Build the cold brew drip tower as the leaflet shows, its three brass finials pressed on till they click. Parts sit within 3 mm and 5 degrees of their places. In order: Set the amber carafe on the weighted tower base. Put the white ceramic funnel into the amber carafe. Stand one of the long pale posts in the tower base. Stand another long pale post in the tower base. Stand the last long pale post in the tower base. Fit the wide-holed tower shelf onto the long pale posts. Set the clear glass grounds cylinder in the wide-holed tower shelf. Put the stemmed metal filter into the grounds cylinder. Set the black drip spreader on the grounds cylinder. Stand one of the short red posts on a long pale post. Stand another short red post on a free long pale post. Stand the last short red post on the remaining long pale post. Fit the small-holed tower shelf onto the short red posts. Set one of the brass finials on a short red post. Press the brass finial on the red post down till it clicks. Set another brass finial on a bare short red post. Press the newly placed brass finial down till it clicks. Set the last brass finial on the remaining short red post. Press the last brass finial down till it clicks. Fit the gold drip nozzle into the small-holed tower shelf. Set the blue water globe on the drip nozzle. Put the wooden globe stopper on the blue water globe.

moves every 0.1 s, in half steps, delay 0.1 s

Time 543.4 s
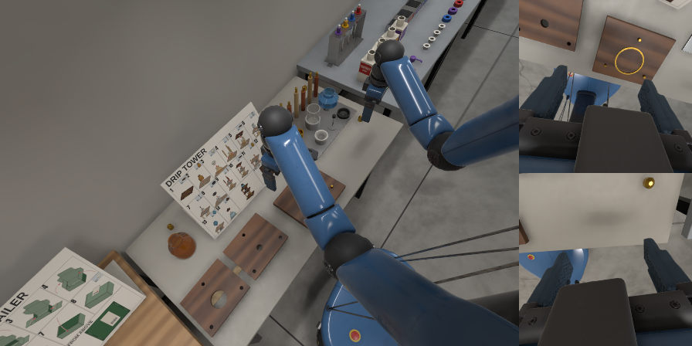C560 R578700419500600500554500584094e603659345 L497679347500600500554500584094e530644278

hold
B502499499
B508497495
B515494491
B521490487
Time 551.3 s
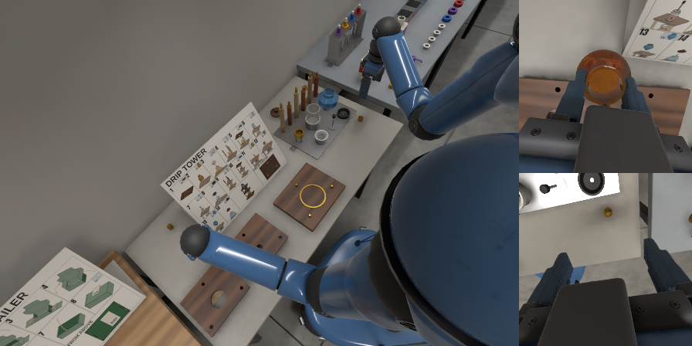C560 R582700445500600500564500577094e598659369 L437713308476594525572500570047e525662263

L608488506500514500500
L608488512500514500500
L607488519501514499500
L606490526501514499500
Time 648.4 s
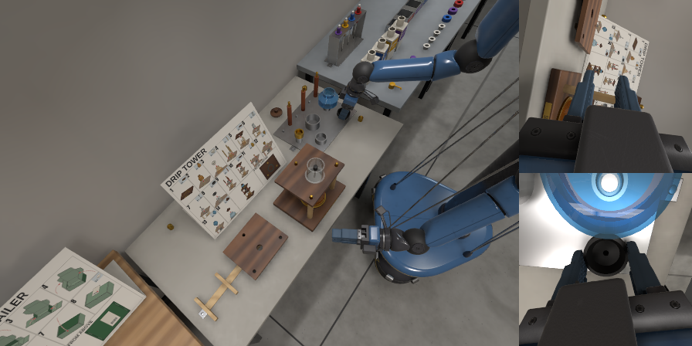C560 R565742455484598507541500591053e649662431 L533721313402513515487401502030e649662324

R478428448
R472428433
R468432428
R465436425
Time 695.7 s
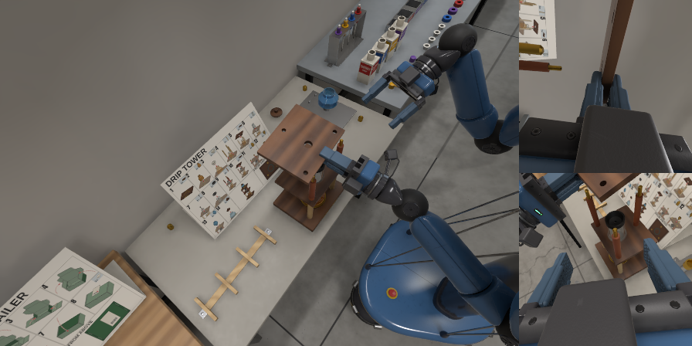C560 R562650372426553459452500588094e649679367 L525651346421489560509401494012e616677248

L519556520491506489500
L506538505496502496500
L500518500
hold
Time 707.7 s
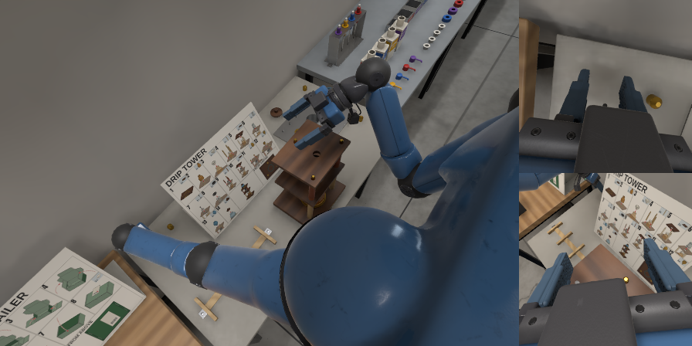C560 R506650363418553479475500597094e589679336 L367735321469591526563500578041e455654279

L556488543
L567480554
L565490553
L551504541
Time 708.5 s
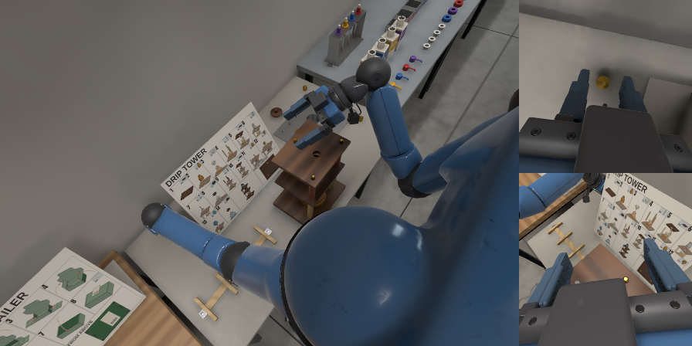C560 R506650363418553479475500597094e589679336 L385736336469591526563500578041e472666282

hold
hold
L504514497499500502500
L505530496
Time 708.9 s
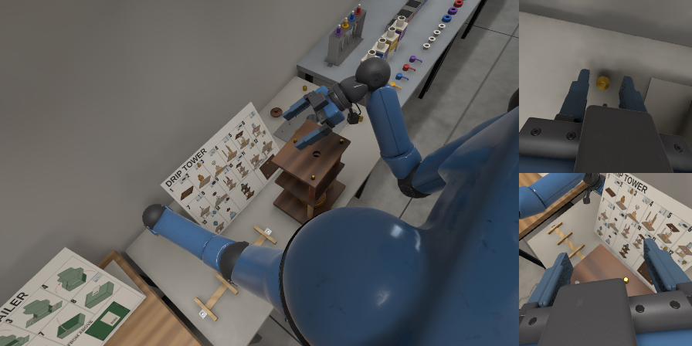C560 R506650363418553479475500597094e589679336 L385737336469591526563500578041e472666282

L504538497
L500534500
L500522500
hold
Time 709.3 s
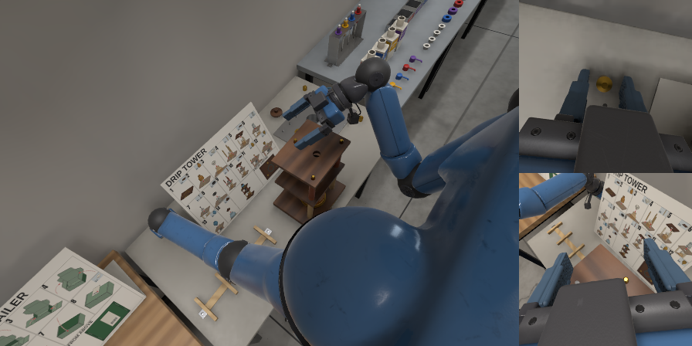C560 R506650363418553479475500597094e589679336 L386745335468591525563500578041e470665283

hold
hold
L501498498500500500460
hold
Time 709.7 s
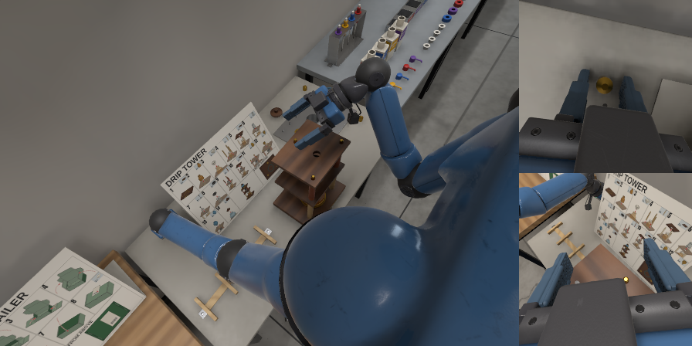C560 R506650363418553479475500597094e589679336 L386745335468591526563500578041e470664283

L500500500
hold
hold
hold
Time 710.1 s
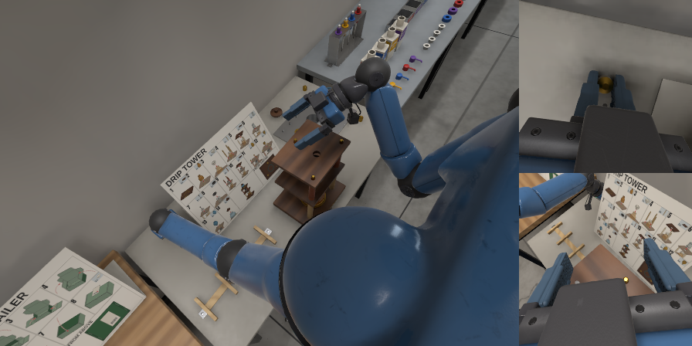C560 R506650363418553479475500597094e589679336 L386745335468591525563500578020e470664283

L500496500
L500480500
L500460500
L500434500500502500500
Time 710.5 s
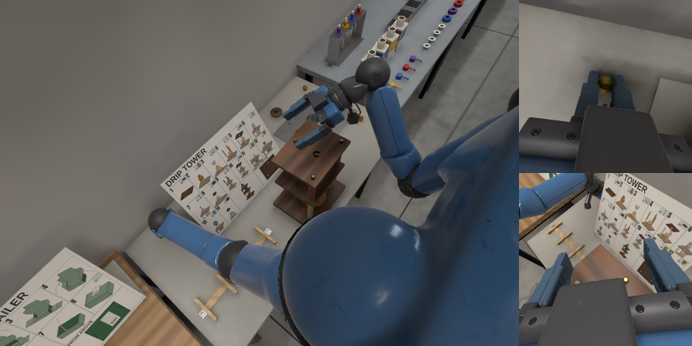C560 R506650363418553479475500597094e589679336 L386743335468591525563500578020e471665282

L500412500
L502400501500506500500
L503398504500510500500
L503400506500512500500
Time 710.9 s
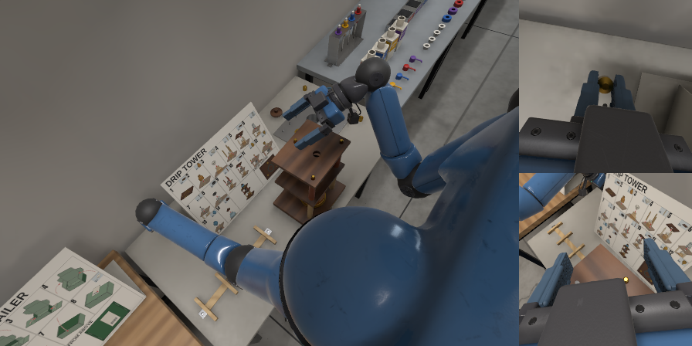C560 R506650363418553479475500597094e589679336 L386723335469591527566501575020e474668280

L504400509500512500500
L507400513501514498500
L511400517499516497500
L514400521498516499500
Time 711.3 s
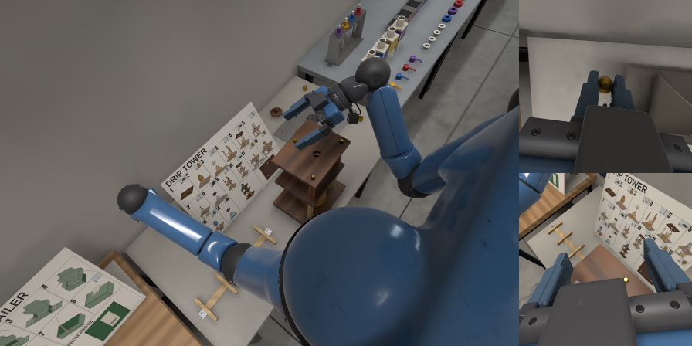C560 R506650363418553479475500597094e589679336 L388701337472591530573500569020e473666281

L518402526500518500500
L521404534500518500500
L525410538500518500500
L532416546500518500500
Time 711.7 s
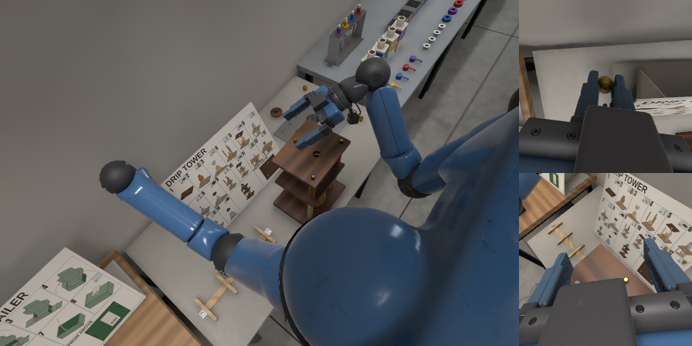C560 R506650363418553479475500597094e589679336 L393677345476591533582501557020e467660287

L538424556500518500500
L543434564500516500500
L548444571501516498500
L552458577501514498500
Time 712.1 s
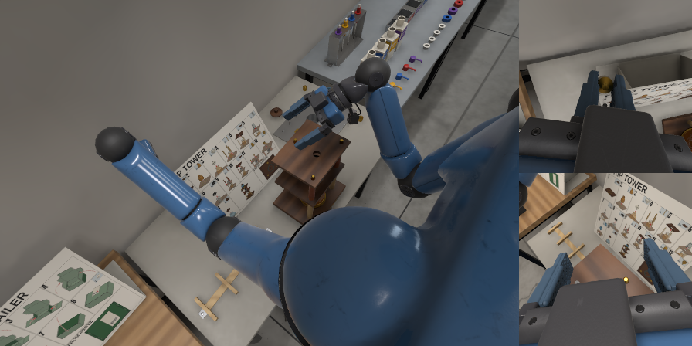C560 R506650363418553479475500597094e589679336 L402663359481591536589500546020e465654297

L553470578500514500500
L553482576500512500500
L548492571500510500500
L537502554502506501500
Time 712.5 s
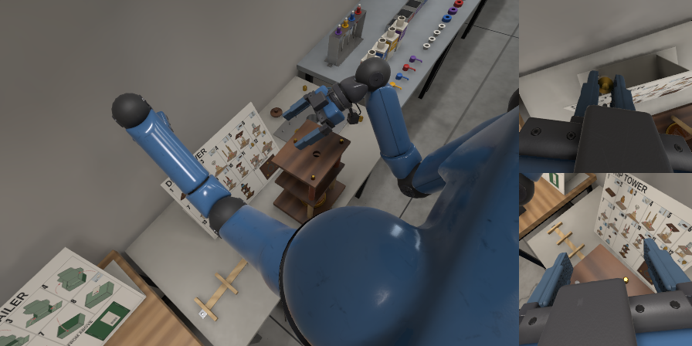C560 R506650363418553479475500597094e589679336 L412658374484592537592500538020e468650304

L524506536502504501500
L512504516
L503500504
hold
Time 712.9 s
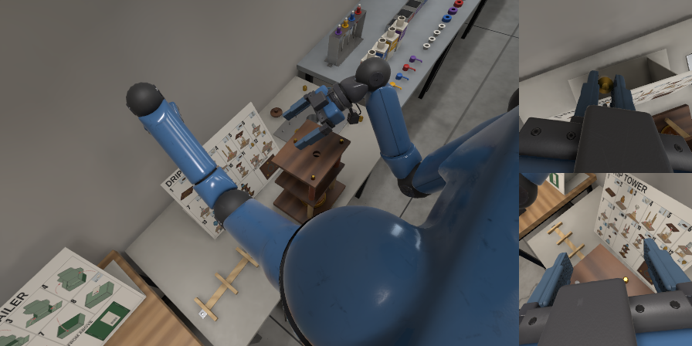C560 R506650363418553479475500597094e589679336 L417659381485591538593501536020e470649308

hold
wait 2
B500499501
B498496503
B496492507
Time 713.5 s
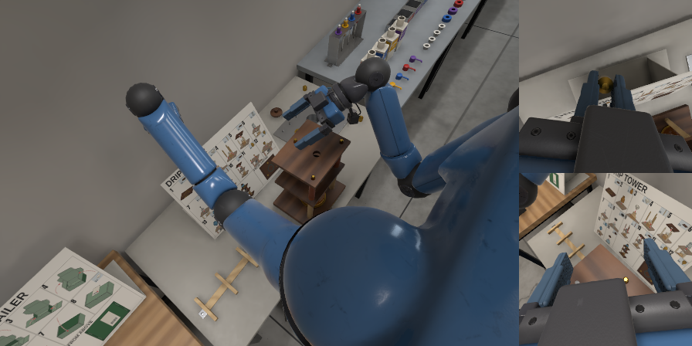C560 R506650363418553479475500597094e589679336 L417659380485591538593501536020e470649308

B494488510
B492483513
B489479516
B487475520
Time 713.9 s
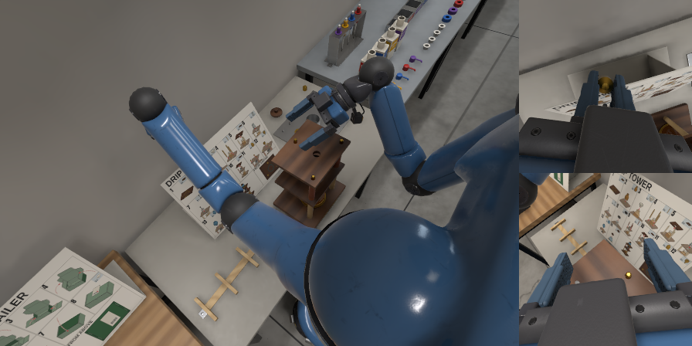C560 R509650361419553476471500596094e592679338 L420660376484591537592500539020e475649306

B486472523
L503498499 B485468525
B484465528
B482462531
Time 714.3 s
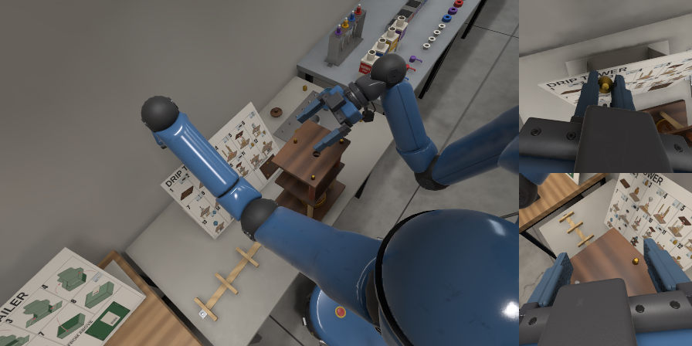C560 R517650359421553470465500593094e601679342 L427660367481591536589500546020e487649302

B480459533
B479457534
B479455536
B478452538
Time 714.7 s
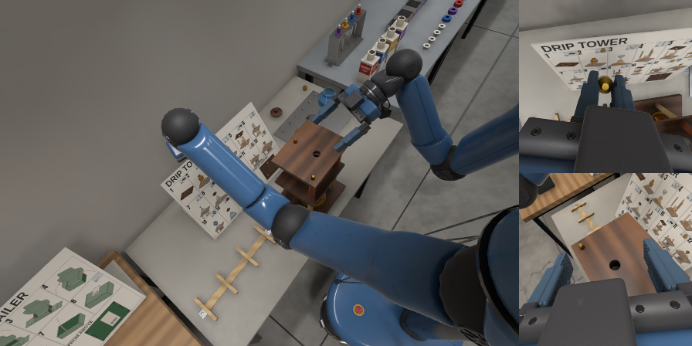C560 R530650357425553461454500589094e617679350 L440659354477591534583501556020e508649296

B477450539
B476449540
B476449541
B476448542
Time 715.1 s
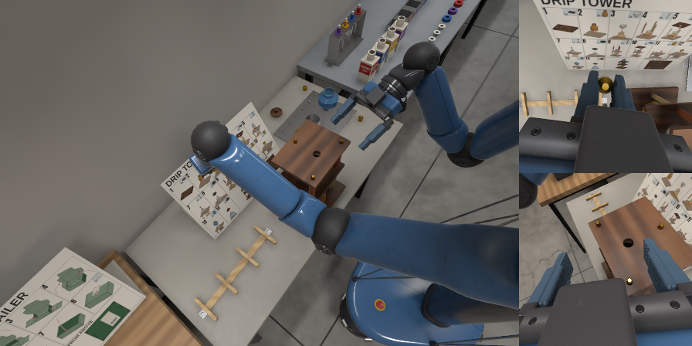C560 R542650357430553453444500583094e628679358 L453660344473591531576501565020e524649294

B476448542
B476448541
B476448541
B476449540
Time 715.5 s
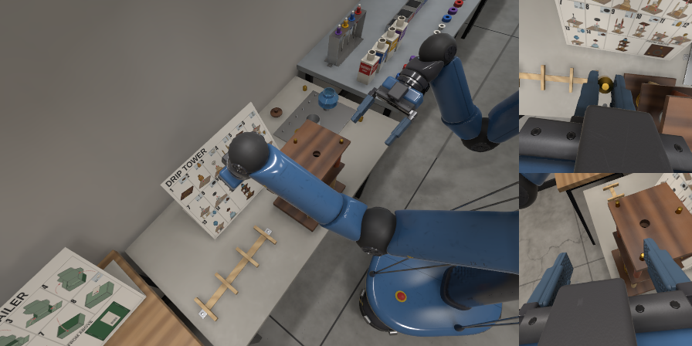C560 R557650358436553444434500575094e641679370 L469659334470591527567500574020e547649293

B477451539
B478453538
B478454537
B479456535
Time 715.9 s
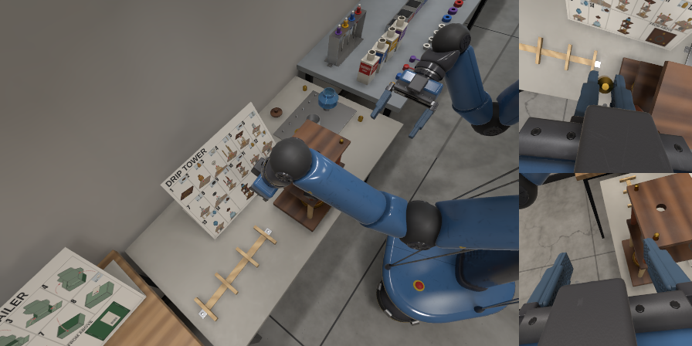C560 R572650361444553436425500566094e655679386 L488659326466591523557501582020e573649296

B480459533
B482462531
B483464528
B484467526
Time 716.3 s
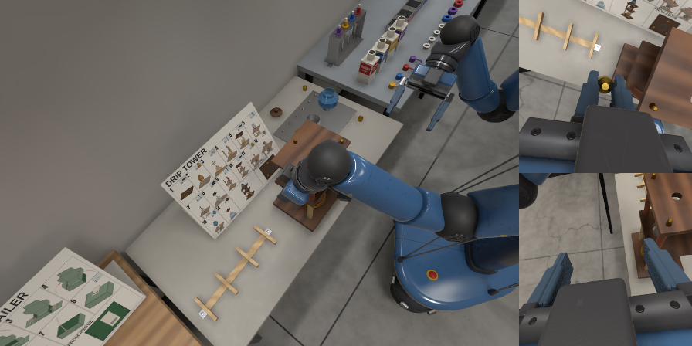C560 R581650364450553431419500559094e661679395 L501659322464591520549501587020e586649299

B486471523
B488476520
B490480517
B492483514
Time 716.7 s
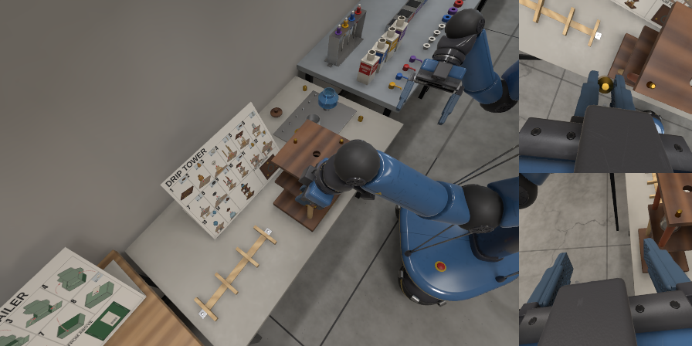C560 R588650367455553428415500553094e666679404 L511659320463591517543501590020e598649303

B494487510
B495491507
B497495504
hold
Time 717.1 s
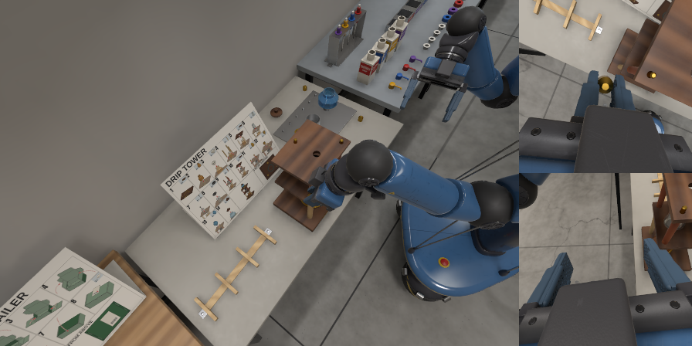C560 R591650369457553427414500551094e668679409 L515659319462591516541501591020e604649305

hold
hold
hold
hold
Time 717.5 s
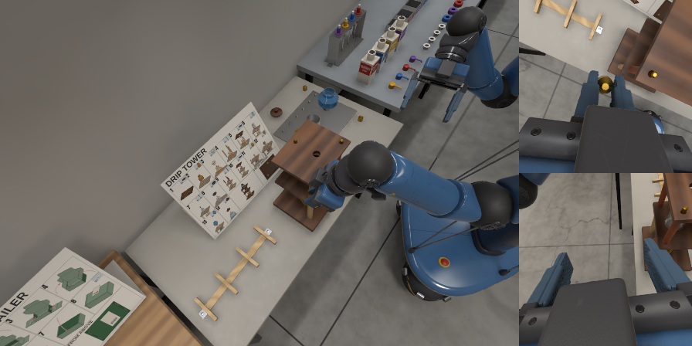C560 R590650368457553427414500551094e668679409 L515660318463591516541500591020e604649305

hold
L504496520
L506494540
L510486562
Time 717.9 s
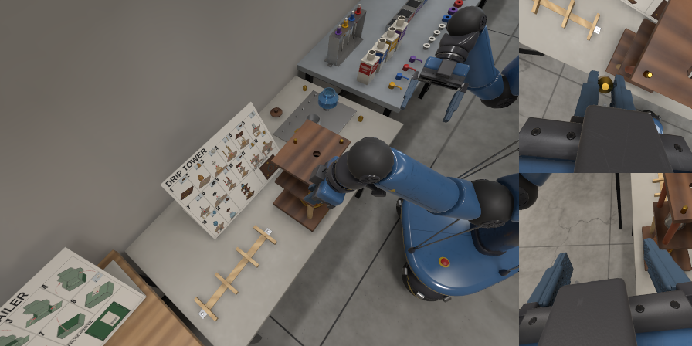C560 R591650368457553427414500551094e668679409 L516659323462591516541501591020e604649307

L513482576
L511492570
L509506551
L506520527502502499500
